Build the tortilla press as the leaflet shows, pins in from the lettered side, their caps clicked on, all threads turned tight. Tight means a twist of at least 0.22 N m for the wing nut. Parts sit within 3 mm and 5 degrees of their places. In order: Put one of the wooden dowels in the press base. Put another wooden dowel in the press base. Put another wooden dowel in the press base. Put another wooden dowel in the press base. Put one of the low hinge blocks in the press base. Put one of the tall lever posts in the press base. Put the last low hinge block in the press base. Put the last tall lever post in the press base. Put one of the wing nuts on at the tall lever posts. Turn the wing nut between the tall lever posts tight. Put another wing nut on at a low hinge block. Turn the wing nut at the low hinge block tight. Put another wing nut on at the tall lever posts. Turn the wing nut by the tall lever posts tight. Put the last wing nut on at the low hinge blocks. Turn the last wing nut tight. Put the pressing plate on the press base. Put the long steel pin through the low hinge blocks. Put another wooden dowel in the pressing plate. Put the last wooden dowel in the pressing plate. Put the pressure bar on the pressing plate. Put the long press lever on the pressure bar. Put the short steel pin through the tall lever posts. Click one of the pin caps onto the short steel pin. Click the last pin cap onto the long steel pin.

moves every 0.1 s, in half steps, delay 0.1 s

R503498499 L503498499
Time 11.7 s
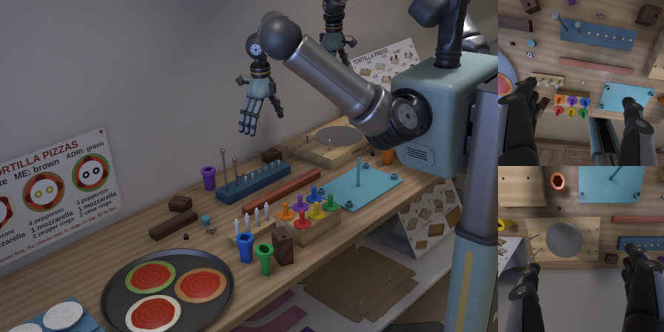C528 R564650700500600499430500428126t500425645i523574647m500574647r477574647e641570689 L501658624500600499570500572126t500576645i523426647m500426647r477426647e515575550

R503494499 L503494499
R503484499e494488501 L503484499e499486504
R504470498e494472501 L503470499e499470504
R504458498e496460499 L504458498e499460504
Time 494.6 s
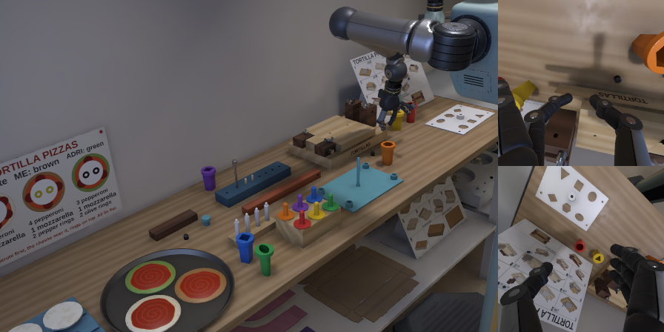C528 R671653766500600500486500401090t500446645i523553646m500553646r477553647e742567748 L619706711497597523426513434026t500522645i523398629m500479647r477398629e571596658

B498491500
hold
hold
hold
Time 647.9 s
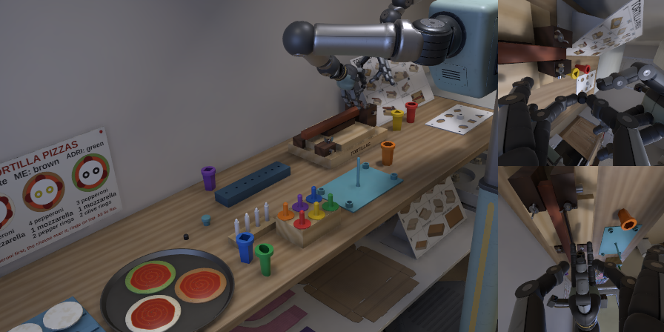C528 R599666728457582462566500425034t500473645i523599632m500525646r477602630e700580773 L595672723562557554543418538011t500517645i523422645m500489646r477422646e531595618

hold
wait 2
R496506495
R491514492
R492516490
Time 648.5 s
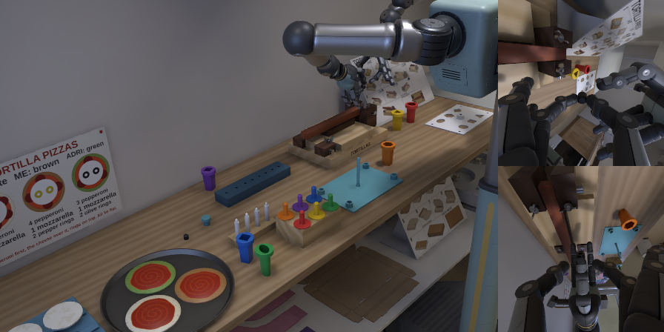C528 R598667727457582462566500425034t500473645i523599632m500525646r477602630e698581773 L595672724562557554543418538011t500517645i523422645m500489646r477422646e531595618

R494512491
R496510492
R496510492
R497508493
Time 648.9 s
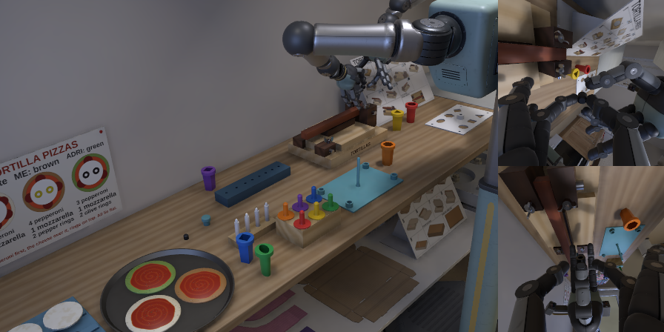C528 R597670726457582462566500425034t500473645i523599632m500525646r477602630e696582773 L594672724562557554543418538011t500517645i523422645m500489646r477422646e531595618

R498506496
hold
R501500498
hold
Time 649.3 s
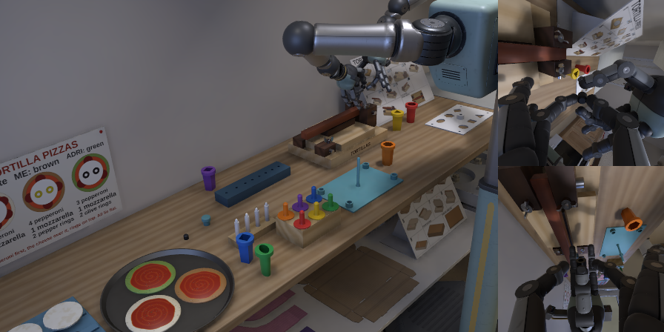C528 R596672725457582462566500425034t500473645i523599632m500525646r477602630e695583773 L594672724562557554543418538011t500517645i523422645m500489646r477422646e531595618

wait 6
R503500499
hold
hold
hold
Rt500503500i500503497m500497500r500501499
Rt500505500m500495500
hold
Rt500505500m500495500
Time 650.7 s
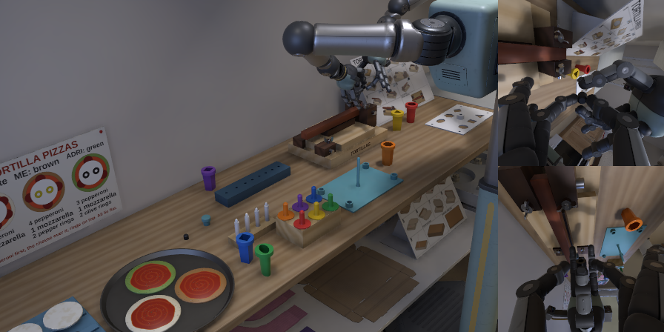C528 R596672726457582462566500425028t500476645i523599633m500522646r477601631e695583773 L594672724562557554543418538011t500517645i523422645m500489646r477422646e531595618

Rt500505500m500495500
Rt500505500m500495500
Rt500505500m500495500
Rt500505500m500495500
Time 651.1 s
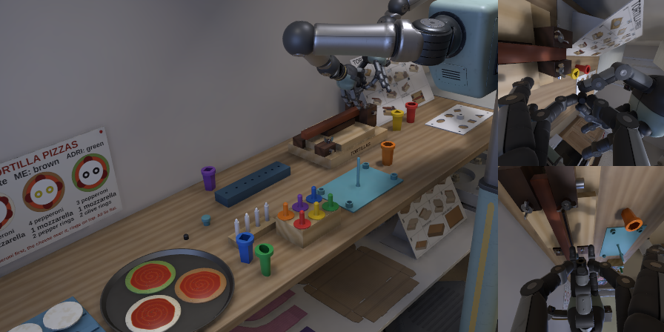C528 R596672726457582462566500425018t500481645i523599633m500516647r477601631e695583773 L594672724562557554543418538011t500517645i523422645m500489646r477422646e531595618

Rt500505500m500499500
Rt500505500m500501500
Rt500502499m500494498r500501499
Rt500505497i500501499m500487495r500499501
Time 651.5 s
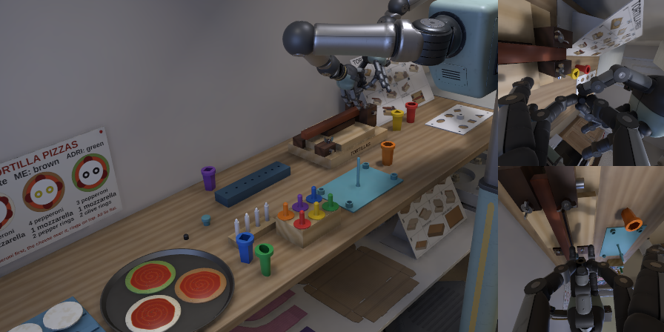C528 R596672726457582462566500425013t500485645i523599633m500516647r477601631e695583773 L594672724562557554543418538011t500517645i523422645m500489646r477422646e531595618

Rt500508496i500498502m500481492r500495504
Rt500509496i500495504r500493506
Ri500494504m500484493r500493506
Ri500495504r500494505
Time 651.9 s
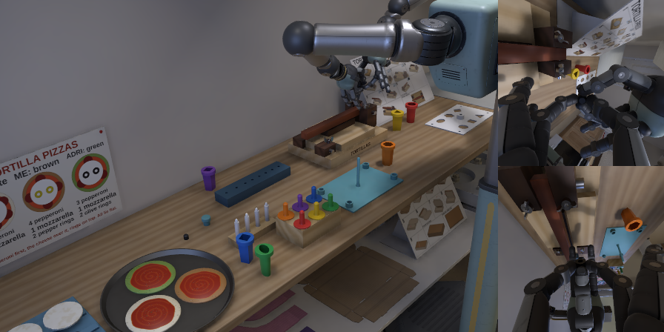C528 R596672725457582462566500425011t500485644i523595636m500513646r477596635e695583773 L594672724562557554543418538011t500517645i523422645m500489646r477422646e531595618

Ri500495503r500495504
Ri500494504
hold
Rt500509496i500496503r500499501 Lt500495499m500507498
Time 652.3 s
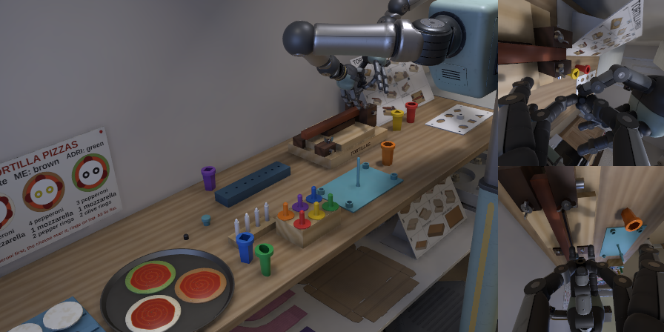C528 R596672725457582462566500425011t500485644i523588641m500513646r477589640e695583773 L594672724562557554543418538011t500517645i523422645m500489646r477422646e531595618

Lt500501500m500501500
Ri500500499 Lm500499500
Ri500503498
Lt500501500m500499500
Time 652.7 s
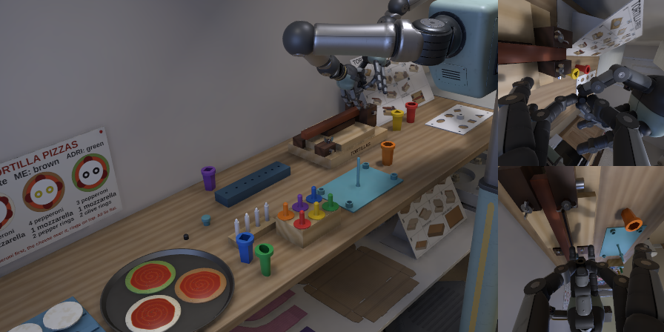C528 R596672726457582462566500425010t500485644i523585643m500513646r477589640e695583773 L594672724562557554543418538014t500519645i523422645m500487647r477422646e531595618

Lm500499500
Lt500505500i500498499m500495500r500498499
Lt500508500i500487493m500492500r500487493
Lt500506500i500486492r500486492
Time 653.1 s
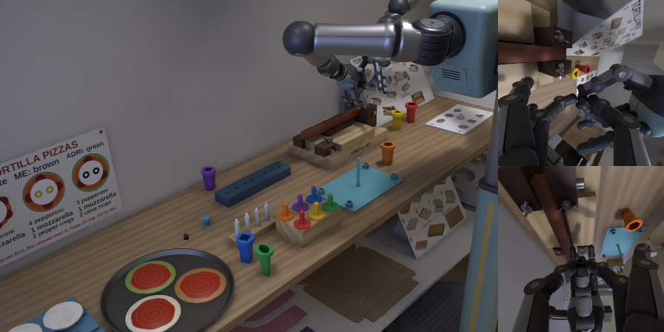C528 R596672726457582462566500425010t500485644i523587642m500513646r477589640e695583773 L594672724562557554543418538019t500521645i523421645m500484647r477421645e531595618

Lt500502500i500486492m500495500r500486492
Lt500499500i500488491r500488492
Li500490492r500490492
L496494495i500493494
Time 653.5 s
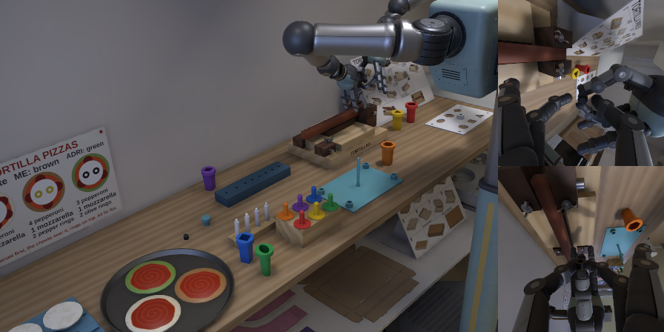C528 R596672726457582462566500425010t500485644i523587642m500513646r477589640e695583773 L594672724562557554543418538029t500524645i523402633m500478647r477402633e531595618

L489486488i500495496r500496496
L482480480r500497498
L481478478r500495495
L485482483r500496496
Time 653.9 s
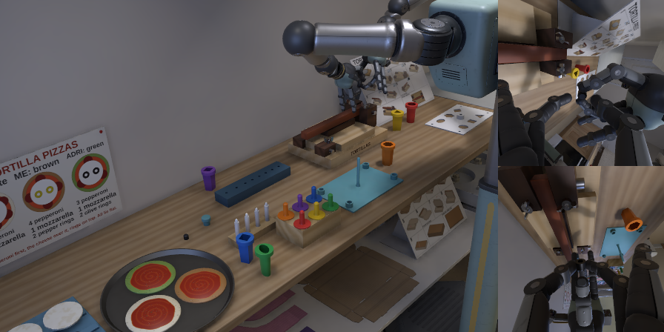C528 R596672726457582462566500425010t500485644i523587642m500513646r477589640e695583773 L591669721562557554543418538028t500524645i523397629m500478647r477401633e531593613

Lr500497497
hold
hold
hold
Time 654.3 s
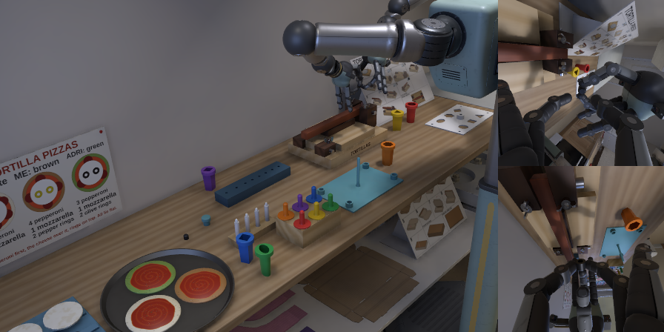C528 R596672726457582462566500425010t500485644i523587642m500513646r477589640e695583773 L590668720562557554543418538028t500524645i523397629m500478647r477398630e531593612

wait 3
L503498499
hold
hold
R520490513501508498500 L488494485499490502500
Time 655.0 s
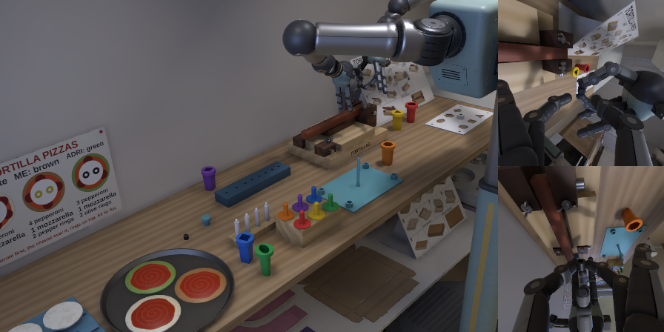C528 R596672726457582462566500425010t500485644i523587642m500513646r477589640e695583773 L590668720562557554543418538028t500524645i523397629m500478647r477398629e531593612

R536482529505518496500 L474488470495478504500
R545476537509536490500e541472496 L471486464488462504500e502486443
R543478544511550483500e524466492 L477488465483450503500e505484453
R521488555509556480500e496468492 L485498468481442504500
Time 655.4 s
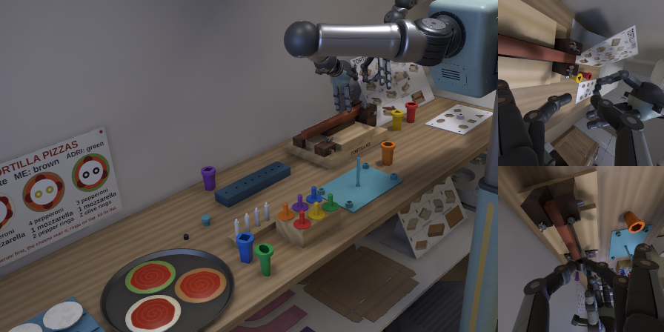C528 R604668734456587478546500411010t500485644i523587642m500513646r477589640e703578772 L584666713544564563533423555028t500524645i523397629m500478647r477398629e532590600

R493502560506556480500e459476489 L495508475480440501500
R468516558506558480500 L509518490479440498500
R453524548505558479500 L527526504479440498500
R447528539502556479500 L537526510479442495500
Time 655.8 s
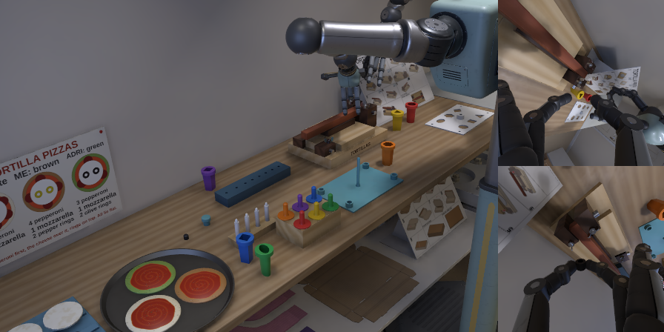C528 R597672748467594500499500400010t500485644i523587641m500513646r477589640e690574770 L586671711512575565499435576028t500524645i523397629m500478647r477398629e532587607

R448528535500554478500 L538524511481442492500
R450530531497554479500 L537522513484442492500e528480654
R450532527495554482500 L540520512485442490500e545486658
R452538525494556484500 L539520514485442487500
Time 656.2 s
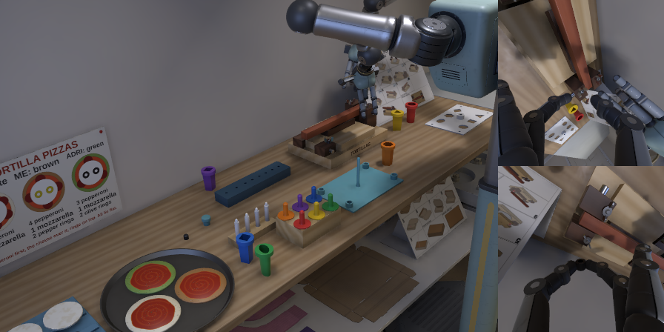C528 R587678754482598506464499407010t500485644i523587641m500513646r477589640e668578763 L592675713494582558467444576028t500524645i523397629m500478647r477398629e538582639

R454544525492556483500 L538522516486440485500
R463552519490556483500 L536524517487440484500
R474560514488554485500 L536524515490438483500
R486554507492536490500 L536522515491438482500e562506576
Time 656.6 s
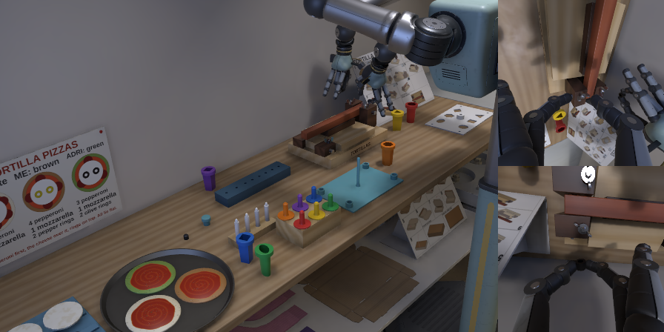C528 R579691758498600502429500429010t500485644i523587641m500513646r477589640e650590754 L599681717480588543431456557028t500524645i523397629m500478647r477398629e554579665

R496544502497514498500 L536524515493440481500e561492560
R500528500 L536524515496440481500e552496547
R503514499 L536522515497440479500e534518535
L535522516500440478500e530520530
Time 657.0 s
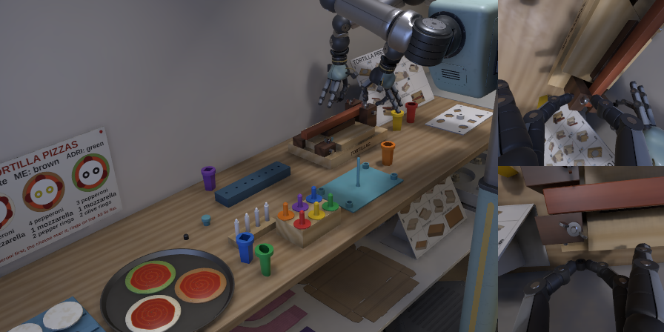C528 R578698759499600501425500434010t500485644i523587641m500513646r477589640e647595753 L606686720477593530407470521028t500524645i523397629m500478647r477398629e565580677

R501500498 L530524516503440481500e525520527
L529524515506440480500e519532522
L530524516508442481500e512538518
L530526516510442482500e521528519
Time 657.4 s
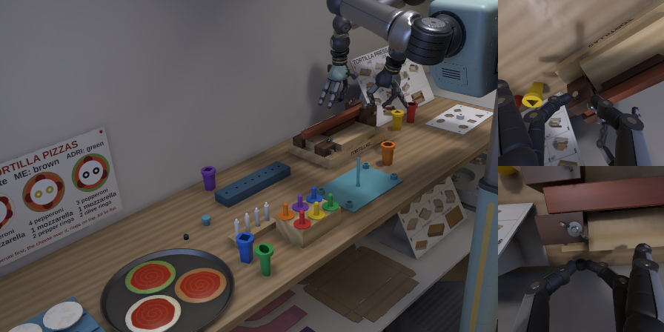C528 R578698759499600501425500434010t500485644i523587641m500513646r477589640e647595753 L612692724479595523404484477028t500524645i523397629m500478647r477398629e571586682

L530526516511442483500e530512520
L529526517513444485500e528514519
R502498497 L527528518512448486500e522530517
L518528517508466491500e511538512
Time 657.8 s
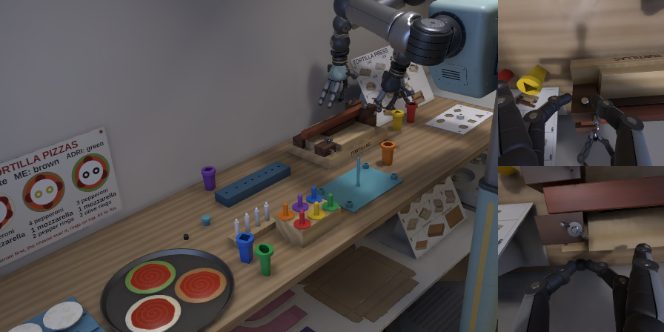C528 R578698759499600501425500434010t500485644i523587641m500513646r477589640e648595753 L619698728480595523421498439028t500524645i523397629m500478647r477398629e577590687

L506526516e507528507
L498518511
L497508505
L499502502
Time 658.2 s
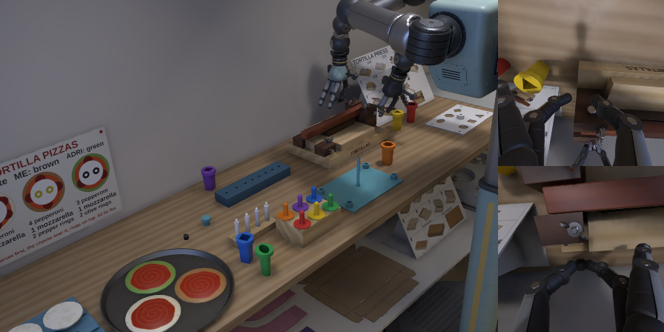C528 R578698759499600501425500434010t500485644i523587641m500513646r477589640e647596753 L619702731480595523425500434028t500524645i523397629m500478647r477398629e579594688

hold
hold
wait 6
L499498497
R501498496 L498498496
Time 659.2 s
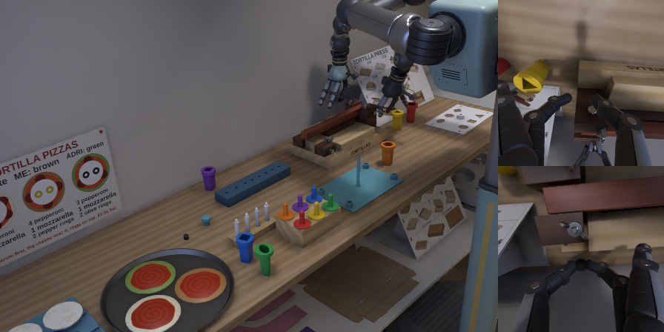C528 R578698759499600501425500434010t500485644i523587641m500513646r477589640e648596753 L619703731480595523425500434028t500524645i523397629m500478647r477398629e578594688

hold
hold
hold
R512504501 L499498504500498500500
R522512503e507502504 L495498511
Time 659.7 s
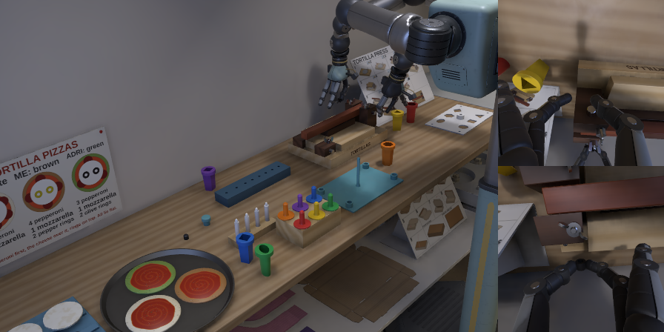C528 R579698759499600501425500434010t500485644i523587641m500513646r477589640e648596754 L618702732480595523425500434028t500524645i523397629m500478647r477398629e578594688

R525516505 L494498513
R524516504500498500500 L494498508
R522516500 L495500504
R516510498 L495498504
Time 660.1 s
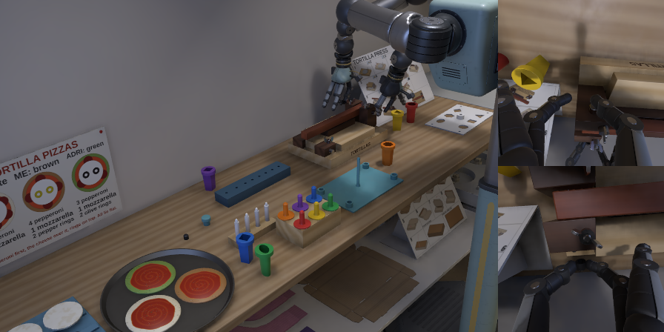C528 R584702760499600501425500433010t500485644i523587641m500513646r477589640e651596756 L617703734480595523425500434028t500524645i523397629m500478647r477398629e578594688

R511508495
R506504494
R503502495 L499498497
hold
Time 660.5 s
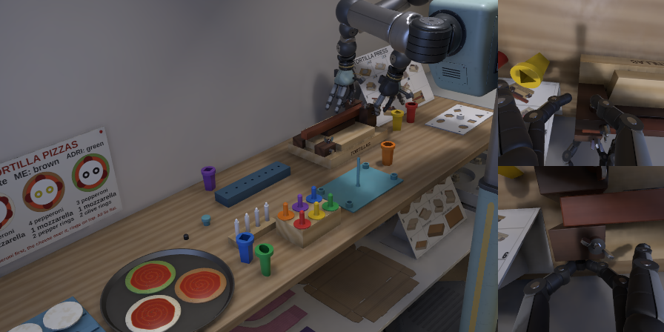C528 R585704760499600501426500433010t500485644i523587641m500513646r477589640e652597757 L617702735480595523425500434028t500524645i523397629m500478647r477398629e578594688

hold
hold
R502498497
R505500496
R505498496
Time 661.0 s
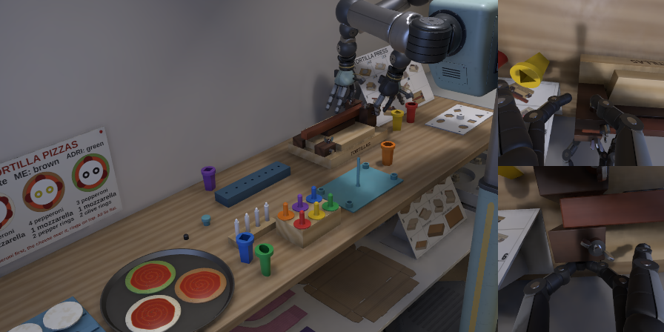C528 R585704760499600501426500433010t500485644i523587641m500513646r477589640e653597757 L617702735480595523425500434028t500524645i523397629m500478647r477398629e578594688

R503496495
R503496495
R504496493
R504496493
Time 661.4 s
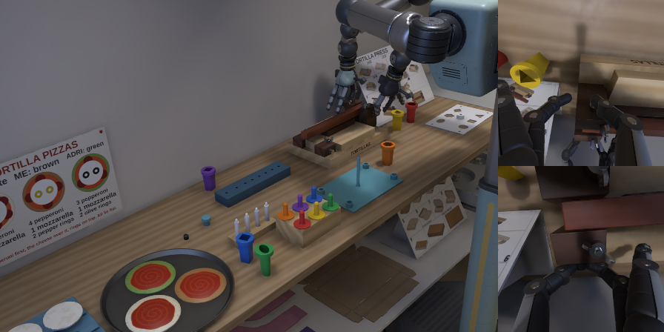C528 R586704759499600501425500433010t500485644i523587641m500513646r477589640e653597758 L617702735480595523425500434028t500524645i523397629m500478647r477398629e578594688

R504498493
R504500493
R504500493
R504498493
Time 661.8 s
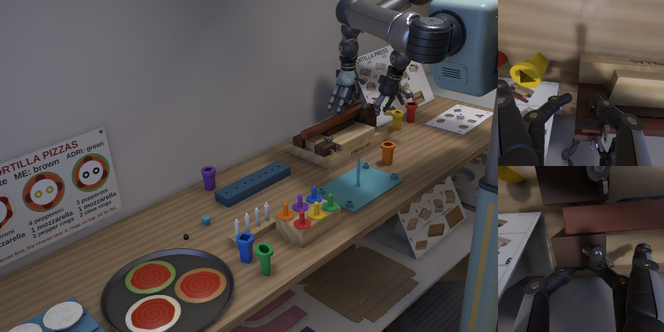C528 R587704758499600501426500433010t500485644i523587641m500513646r477589640e654597758 L617702735480595523425500434028t500524645i523397629m500478647r477398629e578594688

R504498493
hold
hold
R503498495
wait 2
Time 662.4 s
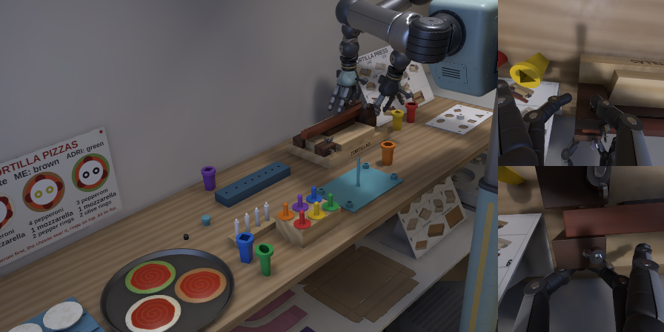C528 R587704758499600501426500433010t500485644i523587641m500513646r477589640e654596759 L617703735480595523425500434028t500524645i523397629m500478647r477398629e578594688

R503498495t500512495m500479490 L498498499
R504498493t500513495m500478490 L496498502
hold
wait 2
Rt500507498i500501499m500489496
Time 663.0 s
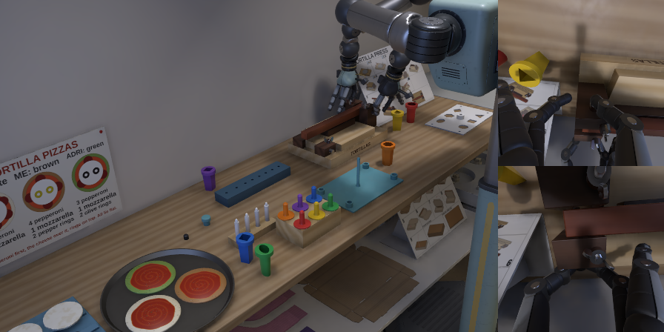C528 R587704758499600501426500433010t500485644i523587642m500513646r477589640e654596759 L616703735480595523425500434028t500524645i523397629m500478647r477398629e578594688

R502498494t500499500i500501500m500499500
Rm500501500
Ri500501499
Rt500499499m500500499 Lt500499499
Ri500499501m500500499
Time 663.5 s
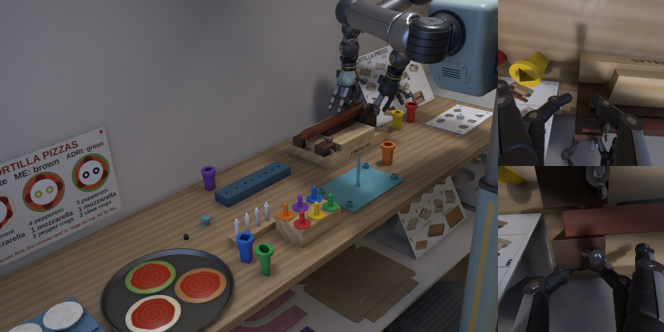C528 R587704758499600501426500433014t500484644i523586641m500515647r477589640e654596759 L616703735480595523425500434028t500524645i523397629m500478647r477398629e578594688

Rt500495500i500498502m500503499
Rt500495500i500499501m500504499
R504498498t500495500i500501500m500503500
Rt500495500
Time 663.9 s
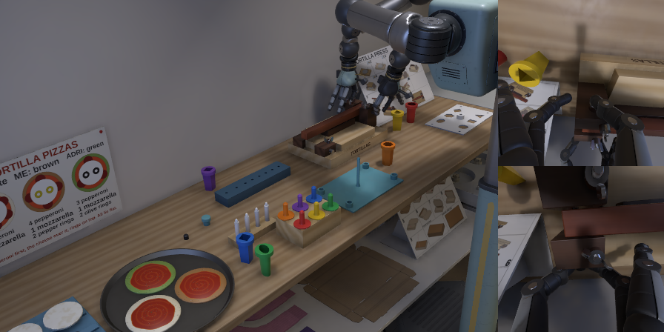C528 R587704757499600501426500433019t500481644i523586642m500518646r477589640e654596759 L616703735480595523425500434028t500523644i523397629m500478647r477398629e578594688

Lt500501500
Rt500497501
hold
Rm500499500
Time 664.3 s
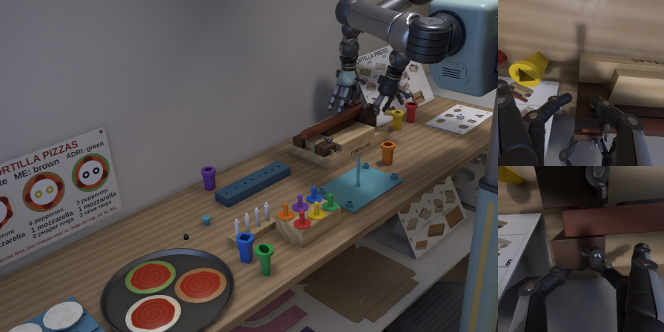C528 R587704758499600501426500433023t500478644i523585642m500519646r477589640e654596759 L616703735480595523425500434028t500524644i523397629m500478647r477398629e578594688

Lt500500501
Rt500500501
hold
Re491488492
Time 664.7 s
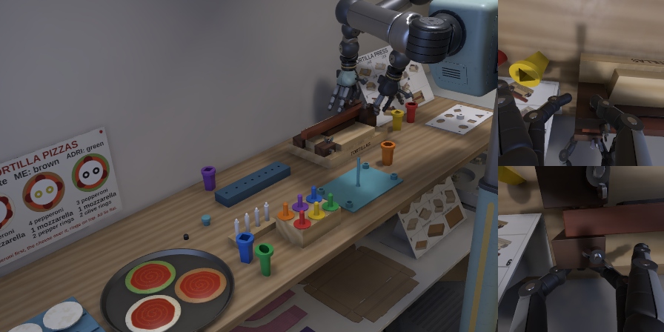C528 R587703758499600501426500433022t500478645i523585642m500518646r477589640e654596759 L616702735480595523425500434028t500524645i523397629m500478647r477398629e578594688

Re486478485
R499498497499500497500t500500499e482482483
R495498504496502495500t500501499e478500483
R492498509493502493500e477516484
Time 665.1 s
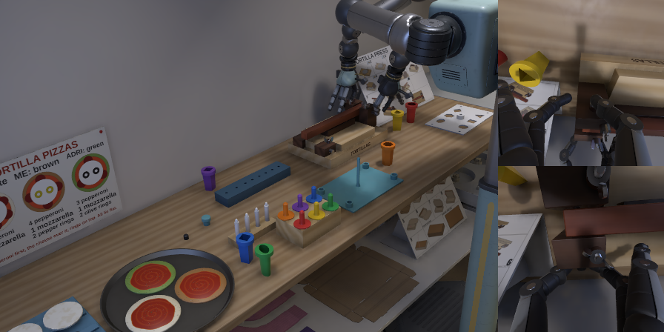C528 R587704758501600500426501433021t500479644i523585642m500518646r477589640e651593756 L616702735480595523425500434028t500524645i523397629m500478647r477398629e578594688

R489498512491500492500i500505497m500501500r500503498
R488498511491500492500i500506496m500502500r500507495
R487498508491502492500t500500501i500511492m500502501r500510492
R486496503492502494500t500499501i500508494r500508493
